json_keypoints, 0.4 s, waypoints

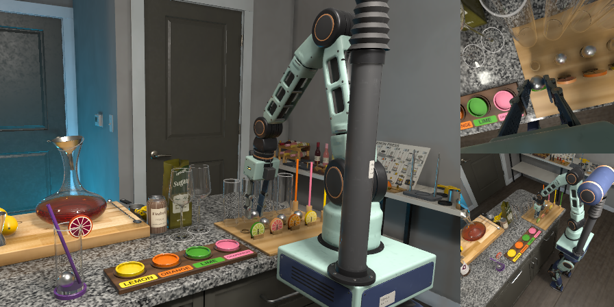R 429 -27 1017, 19 -1 -98, -1 -100 0, 34. Base. Camera -521 728 1397, 81 -56 -16, -57 -82 2
{"arm": {"points": [405.2, -26.8, 1134.5, 428.9, -0.3, 1016.7, 428.4, -54.6, 1016.9]}, "base": [0.0, 0.0, 0.000]}

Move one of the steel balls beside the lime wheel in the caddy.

{"arm": {"points": [368.6, -26.1, 1116.7, 377.4, -1.6, 997.1, 377.0, -50.2, 997.0]}, "base": [-0.1, 0.0, 0.000]}
